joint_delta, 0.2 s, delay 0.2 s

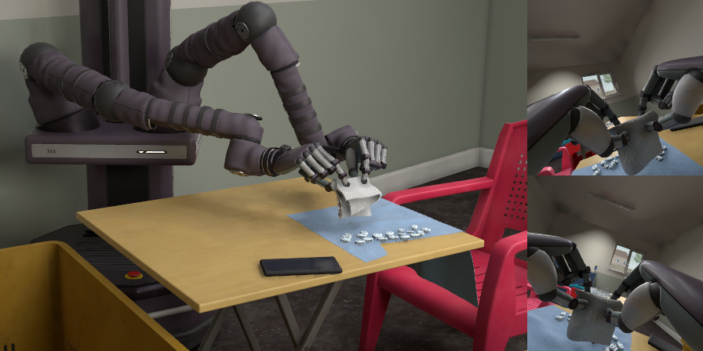R joints -32 110 74 38 -32 -22 -46, 596 573 102, 34 78 -53, 51 32 80, 0, tips 14 29 139, 14 52 143, 7 37 66, -9 36 57, -23 36 52. L joints 21 52 -44 108 -29 -93 39, 563 622 101, 85 -1 -53, -51 -33 -80, 1, tips 21 -28 140, 15 -50 141, 7 -37 65, -9 -37 57, -23 -36 51. Torso joints 230. Camera 2419 403 613, -97 0 -26, 0 100 1

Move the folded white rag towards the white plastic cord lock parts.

R507506497511485493506499t502513497i503482492m500500500r500500500l500500500 L508510505499500488495499t496485496i502514494m500500500r500501500l500500500
